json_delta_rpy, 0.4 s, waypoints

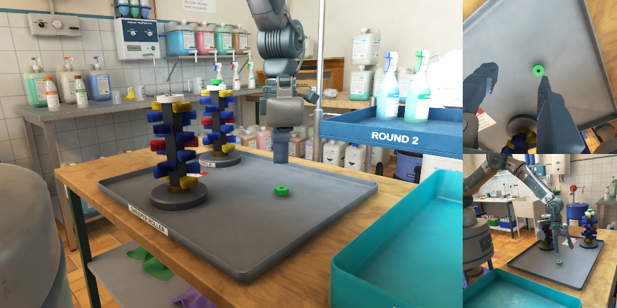R 666 -118 98, 1 0 -100, -94 -34 -1, 70. Camera 15 -298 303, 87 41 -28, 41 -91 -4

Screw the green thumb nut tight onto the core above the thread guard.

{"arm": {"position": {"x": -10.1, "y": -6.6, "z": -55.7}, "grip": 0.48}}
